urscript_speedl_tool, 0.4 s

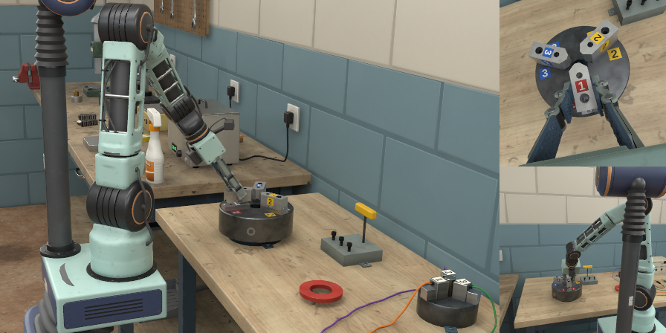R -19 552 1760, 53 82 21, 37 0 -93, 30. Base. Camera 690, 1 27 96, 100 -3 0

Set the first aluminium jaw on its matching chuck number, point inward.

speedl(in_tool([-0.014, -0.003, 0.020, 0.01, 0.00, -0.02]), a=5)
rq_move(253)
set_base([0.000, 0.000, 0.000])
